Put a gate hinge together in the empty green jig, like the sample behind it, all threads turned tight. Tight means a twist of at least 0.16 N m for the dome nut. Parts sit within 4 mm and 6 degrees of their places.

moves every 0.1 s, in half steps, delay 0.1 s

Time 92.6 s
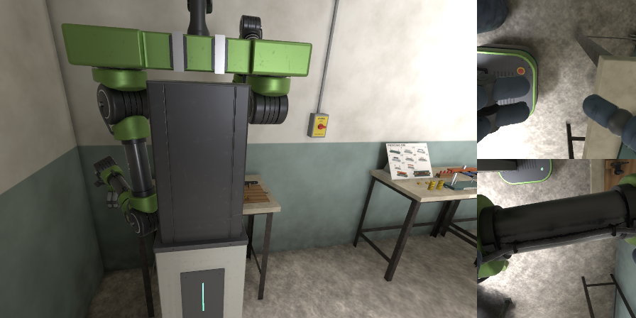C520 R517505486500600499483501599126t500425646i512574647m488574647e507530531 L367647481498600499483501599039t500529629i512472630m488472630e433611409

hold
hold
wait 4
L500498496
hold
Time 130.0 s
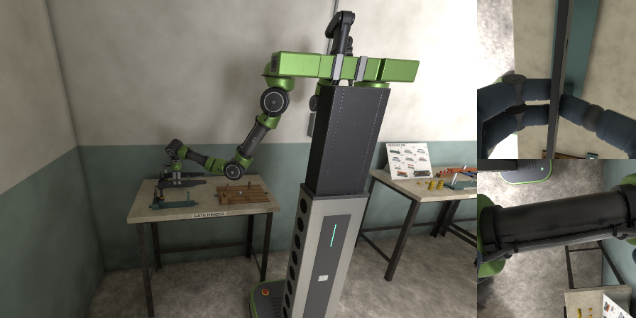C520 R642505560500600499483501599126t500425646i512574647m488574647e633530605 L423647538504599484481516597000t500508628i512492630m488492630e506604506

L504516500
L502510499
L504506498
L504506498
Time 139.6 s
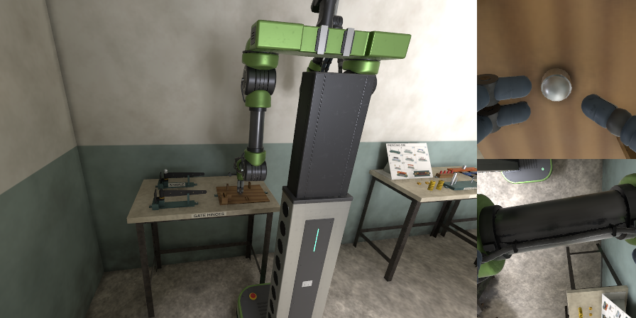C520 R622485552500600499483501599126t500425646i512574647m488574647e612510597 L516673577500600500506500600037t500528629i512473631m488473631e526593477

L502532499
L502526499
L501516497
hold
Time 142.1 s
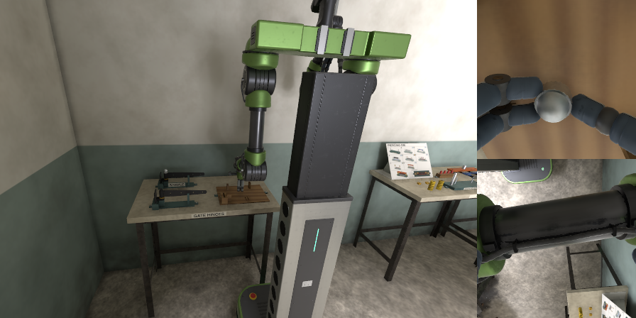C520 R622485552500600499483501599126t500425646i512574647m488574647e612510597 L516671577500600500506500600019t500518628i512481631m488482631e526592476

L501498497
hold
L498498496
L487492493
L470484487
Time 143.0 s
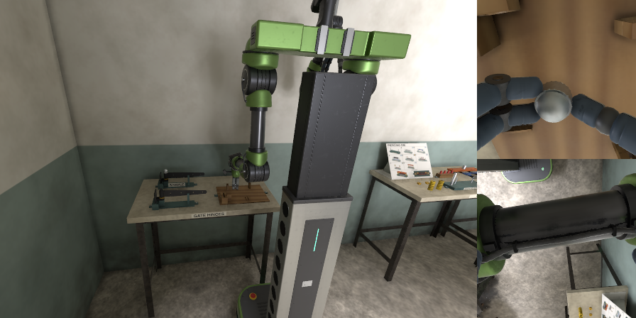C520 R622485552500600499483501599126t500425646i512574647m488574647e612510597 L505666573501600500503500600019t500518628i512481631m488482631e528592474

L372466451496466502500
L369470450496462502500
L369474450496458500500
L370476452496456500500
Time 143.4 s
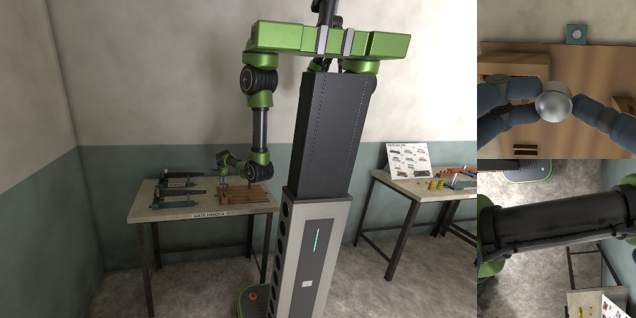C520 R622485552500600499483501599126t500425646i512574647m488574647e612510597 L484661565501600499484501599019t500519628i512481631m488482631e532592475

L370478452496454500500
L371478454496454502500
L372478451496454500500
L372476453496454500500
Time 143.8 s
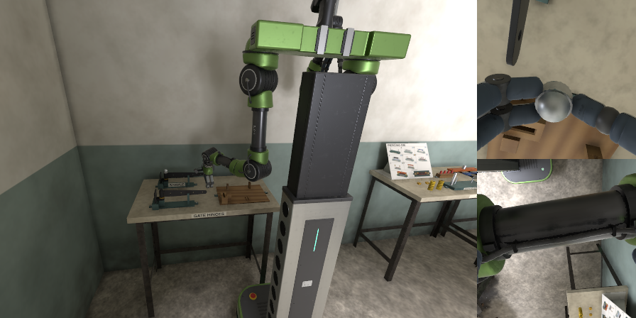C520 R622485552500600499483501599126t500425646i512574647m488574647e612510597 L462657557502600497459503591019t500519628i512481631m488482631e530593481

L370476452496454500500
L370476452496454500500
L367476451497456499500
L369476450497458499500
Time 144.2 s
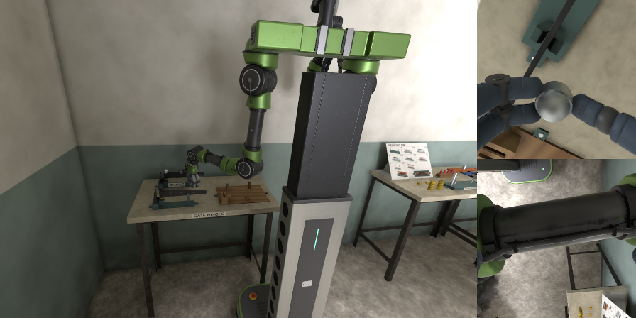C520 R622485552500600499483501599126t500425646i512574647m488574647e612510597 L440653549504600496436506577019t500519628i512481631m488482631e522593488

L372478451498462501500
L377478453498468501500
L391480458498476501500
L409482465498484501500
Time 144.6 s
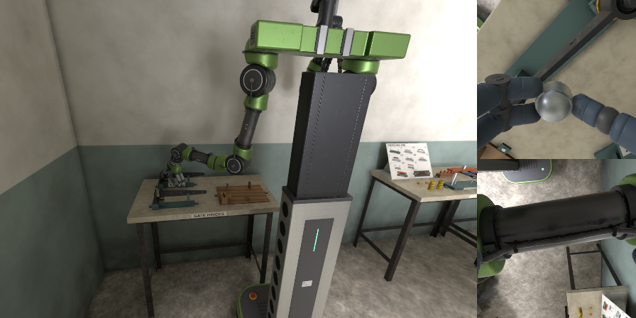C520 R622485552500600499483501599126t500425646i512574647m488574647e612510597 L418650540506600496421507561019t500519628i512481631m488482631e509591494

L426488472
L437494475t500494498i500508496
L447504478
L458510482
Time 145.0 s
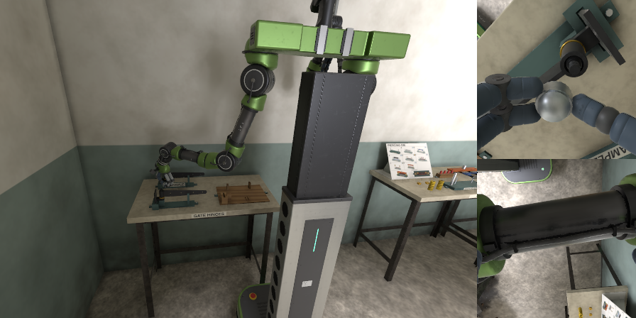C520 R621485552500600499483501599126t500425646i512574647m488574647e612510597 L405649536506600496418507557020t500519629i512482631m488482631e498588497

L476510488
hold
L498500496
hold
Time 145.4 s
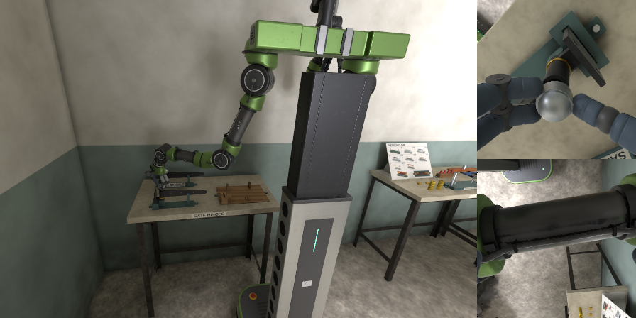C520 R621485552500600499483501599126t500425646i512574647m488574647e612510597 L400651534506600496418507557020t500519629i512482631m488482631e493587497

hold
L504502500
L504508500
L504514500
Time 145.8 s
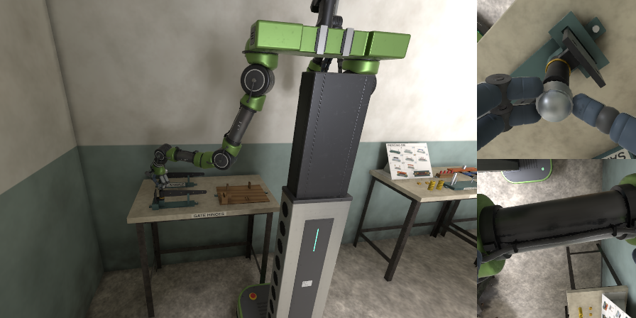C520 R622485552500600499483501599126t500425646i512574647m488574647e613510597 L400651534506600496418507557020t500519629i512482631m488482631e493587497

L504514498
hold
hold
hold
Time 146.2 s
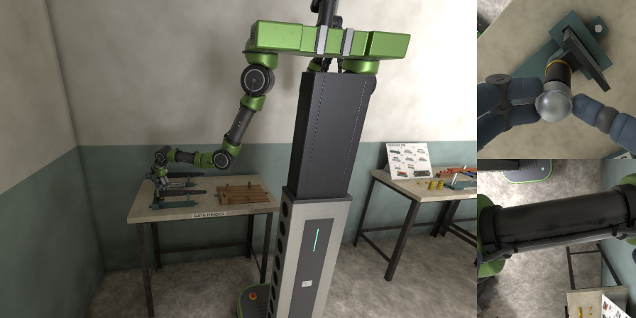C520 R622485552500600499483501599126t500425646i512574647m488574647e612510597 L400653534506600496418507557020t500519629i512482631m488482631e493587497

hold
L502498499500524500500
L502498499500550500500
L502498499500586500500
L502498499500610500500
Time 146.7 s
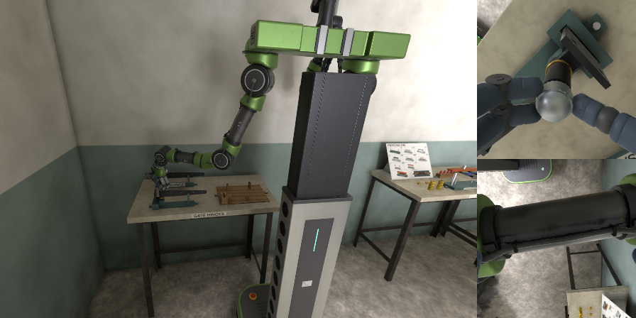C520 R622485552500600499483501599126t500425646i512574647m488574647e612510597 L400653534505600495425507566019t500519629i512482631m488482631e492587497

L504498498502626499500
L504498498502630499500
L502498499502632499500
L502498499502632499500
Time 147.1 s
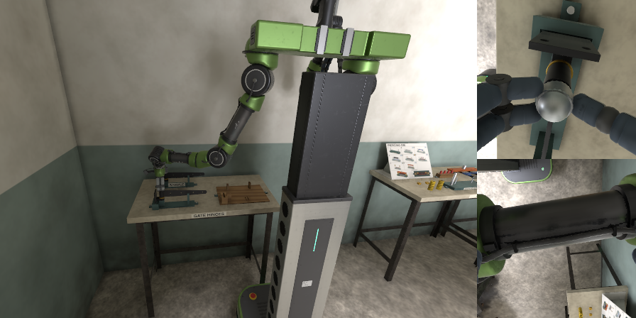C520 R622485552500600499483501599126t500425646i512574647m488574647e612510597 L401653534501600492482508598019t500519629i512482630m488482631e486584497

L504498498502632499500
L504498498501632497500
L504498498499632498500
L504498498499634498500
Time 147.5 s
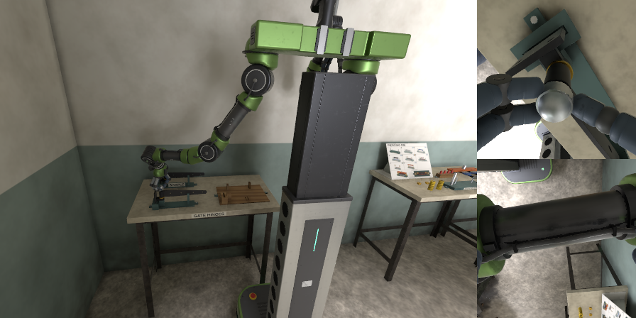C520 R622485552500600499483501599126t500425646i512574647m488574647e612510597 L401654534495600494555507583019t500519629i512482630m488482631e475578500

L504498498499632498500
L504498498499632498500
L503498496499632498500
L503498496497634499500
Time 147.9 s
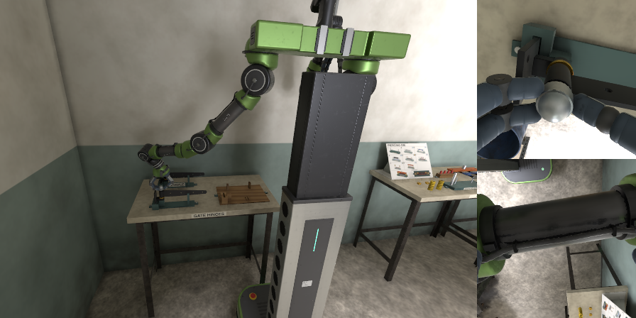C520 R622485552500600499483501599126t500425646i512574647m488574647e612510597 L401654534493600499598507521019t500519629i512482630m488482630e466570505

L503498496497634499500
L503498496498632501500
L503498496498632501500
L501498497498632501500
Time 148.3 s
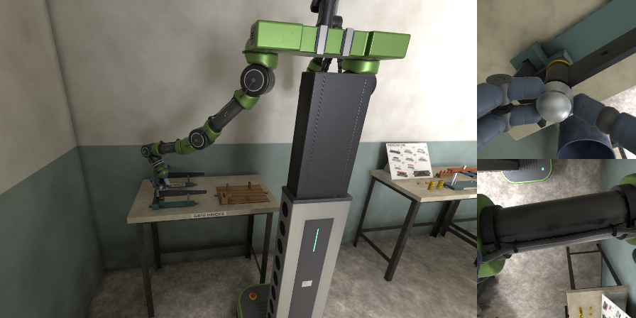C520 R622485552500600499483501599126t500425646i512574647m488574647e612510597 L401654534494600504584507447019t500519629i512482630m488483630e465568510

L501498497498632501500
L501498497498632501500
L501498497498632501500
L501498497498632501500
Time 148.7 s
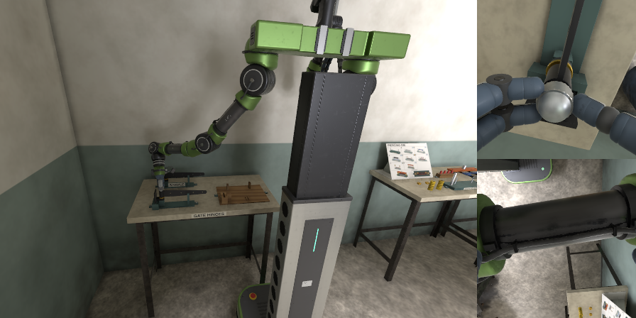C520 R622485552500600499483501599126t500425646i512574647m488574647e612510597 L400654534499600508523508403019t500519629i512482630m488483630e473574511

L502500499498632501500
L502500499499632503500
L502498499501632502500
L502498499501630502500
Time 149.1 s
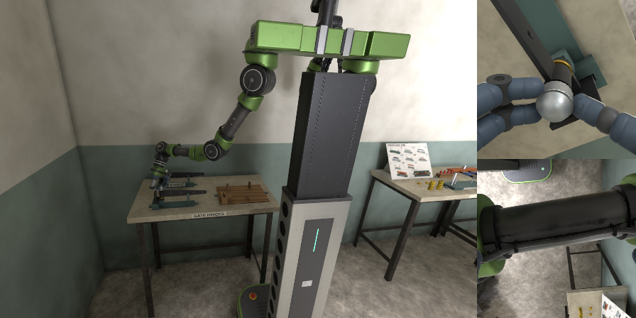C520 R622485552500600499483501599126t500425646i512574647m488574647e612510597 L400654534504600506448507415019t500519629i512482630m488483630e483581507

L502498499501630502500
L502500499501628502500t500495499i500505497m500505497
L502498499501608502500t500498500i500502499m500502499
L501498497501582502500t500501500i500499500m500499500
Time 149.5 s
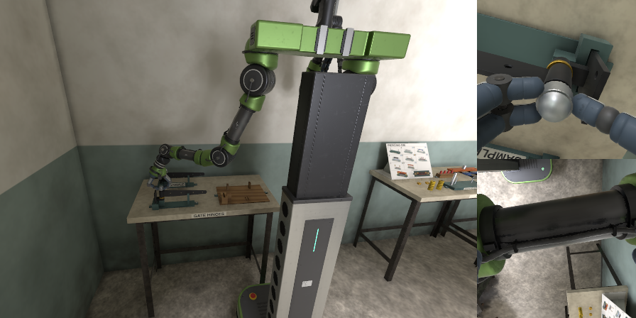C520 R621485552500600499483501599126t500425646i512574647m488574647e612510597 L400654534507600502404508475019t500519629i512482630m488483631e492586501

L501498497499548503500t500502500i500498500m500498500
Lt500503499i500497500m500496500
Lt500504500i500496500m500496500
Lt500503500
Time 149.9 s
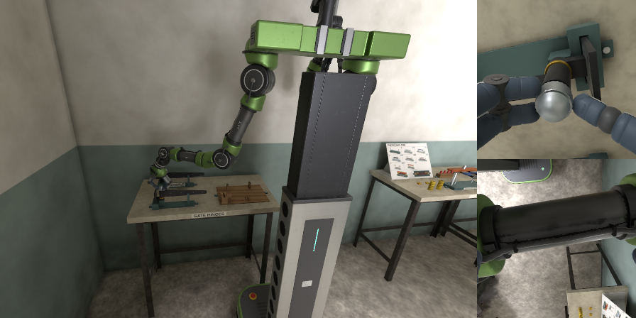C520 R622485552500600499483501599126t500425646i512574647m488574647e612510597 L400654534507600499401507511023t500521629i512480630m488480631e493587499

Lm500497500
hold
Lt500501500m500499500
L504498498502488499500
L504496498502466499500
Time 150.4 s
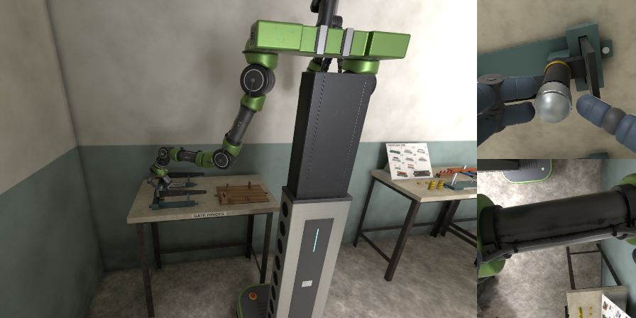C520 R622485552500600499483501599126t500425646i512574647m488574647e612510597 L400654534506600499401507512030t500524629i512477631m488476631e494587499

L504496498502434499500
L502496499500402500500
L501496497500382500500
L501498497498372501500
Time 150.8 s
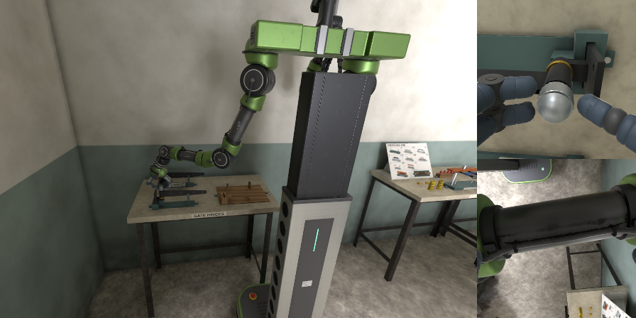C520 R622485552500600499483501599126t500425646i512574647m488574647e612510597 L400654534507600502402508481031t500525629i512477631m488476631e492586501

L501496497498370501500
L504498498498368501500
L504496498500368500500
L503496496500368500500
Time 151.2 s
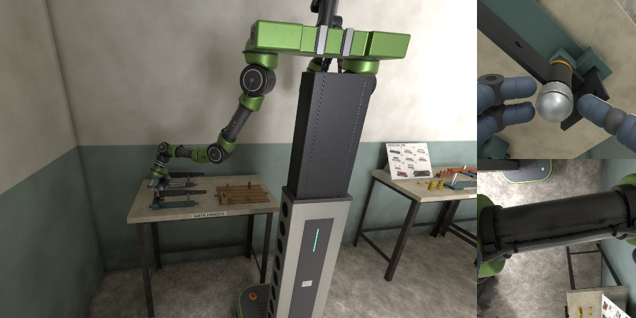C520 R621485552500600499483501599126t500425646i512574647m488574647e612510597 L400654534504600506442507419031t500525629i512477631m488476631e485582506

L503496496499368498500
L503498496499370498500
L504496498499370498500
L504496500500370500500
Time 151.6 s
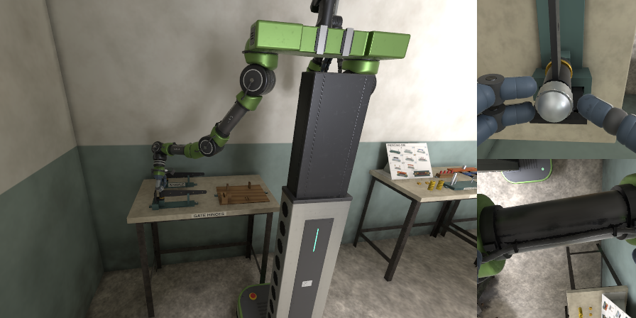C520 R622485552500600499483501599126t500425646i512574647m488574647e612510597 L400654534498600507516508402031t500525629i512477631m488476631e474575510

L504496498500368500500
L504496498499368498500
L504496498499368498500
L504496498499370498500
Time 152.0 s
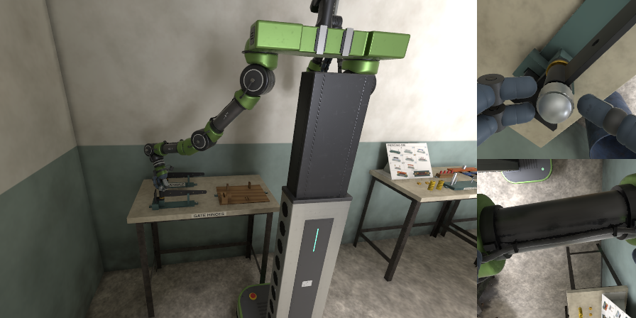C520 R621485552500600499483501599126t500425646i512574647m488574647e613510597 L401654534494600504580508441031t500525629i512477631m488476631e466568511

L504498498500370500500
L504498498500370500500
L502498499503368501500
L502496499503368501500
